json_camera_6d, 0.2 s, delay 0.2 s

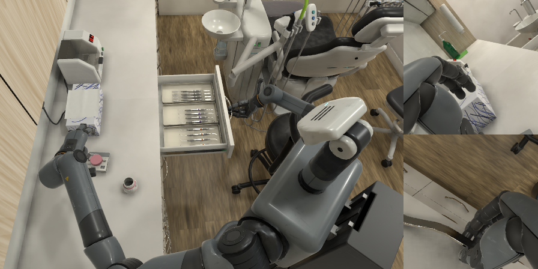R 143 -125 1425, -99 10 12, 16 54 83, 6, tips 16 35 124, 25 59 125, 6 57 125, -14 43 56. L -400 33 1018, -5 14 99, -2 99 -14, 64, tips 16 -6 124, 27 -87 125, 6 -87 124, -13 -40 66. Camera 1156, 6 -54 -84
{"right": {"position": [0.143, -0.125, 1.425], "rotation": [-0.017, -0.837, 0.547, 0.156, 0.538, 0.828], "gripper": 0.006, "thumb": [0.016, 0.035, 0.124], "index": [0.025, 0.059, 0.125], "middle": [0.006, 0.057, 0.125], "ring": [-0.014, 0.043, 0.056]}, "left": {"position": [-0.400, 0.033, 1.018], "rotation": [0.999, 0.029, 0.045, -0.023, 0.990, -0.141], "gripper": 0.064, "thumb": [0.016, -0.006, 0.124], "index": [0.027, -0.087, 0.125], "middle": [0.006, -0.087, 0.124], "ring": [-0.013, -0.040, 0.066]}}

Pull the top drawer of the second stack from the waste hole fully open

{"right": {"position": [0.189, -0.146, 1.402], "rotation": [-0.006, -0.841, 0.541, 0.156, 0.534, 0.831], "gripper": 0.044, "thumb": [0.017, 0.015, 0.123], "index": [0.027, 0.077, 0.124], "middle": [0.006, 0.078, 0.124], "ring": [-0.013, 0.040, 0.064]}, "left": {"position": [-0.396, 0.030, 1.018], "rotation": [0.998, 0.036, 0.045, -0.029, 0.990, -0.141], "gripper": 0.064, "thumb": [0.016, -0.006, 0.124], "index": [0.027, -0.088, 0.125], "middle": [0.006, -0.087, 0.124], "ring": [-0.013, -0.040, 0.066]}}
